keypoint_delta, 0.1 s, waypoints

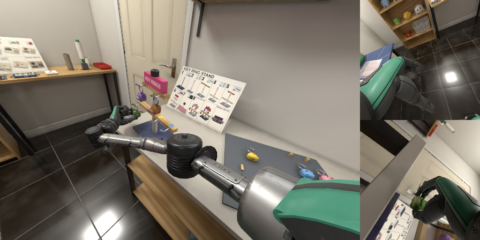R -189 349 530, 73 3 68, -68 -1 74, 29, tips 14 23 124, 24 67 124, 6 67 125, -10 42 58, -22 41 52. L -475 102 -198, 9 98 18, 91 -1 -42, 96, tips 15 12 123, 21 -106 124, 4 -106 125, -13 -107 122, -28 -104 102. Base. Head -31 23. Camera 1219, 7 56 83, 99 -12 0

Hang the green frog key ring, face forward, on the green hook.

R500500500489501511509501489t502506499i500497499m500497499r501499501l500500500 L499501501501498499501500499 B501500500 E501503
